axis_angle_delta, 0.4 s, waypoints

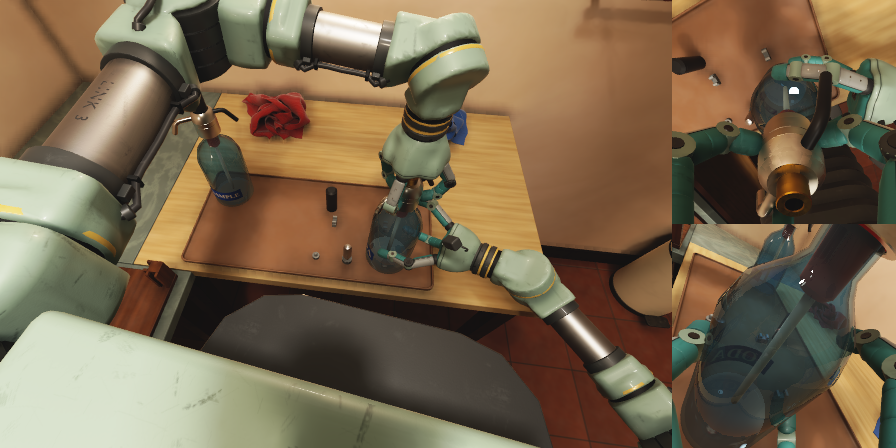R 463 -26 924, 34 92 -20, 94 -34 1, 106, tips 0 -71 146, 49 28 147, -46 30 147. L 444 -10 1040, -1 1 -100, 22 -98 -1, 38, tips 0 34 135, 21 -14 132, -19 -12 132. Base. Head 14 57. Camera 93 16 1475, 53 13 -84, 25 -97 0

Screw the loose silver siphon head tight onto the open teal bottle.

right position: -0.2 0.3 -0.4; rotation: -0.03 0.92 0.38 0.5; gripper: 9.1; thumb: 0.1 4.1 -0.1; index: -2.3 -2.8 -0.6; middle: 0.6 -2.7 -0.2
left position: 0.4 -0.2 -0.1; rotation: -0.01 0.00 -1.00 60.2; gripper: 2.3; thumb: 0.0 -2.0 -1.1; index: -2.1 1.6 -1.6; middle: 2.1 1.3 -1.7
base: 0.0 0.0 0.0
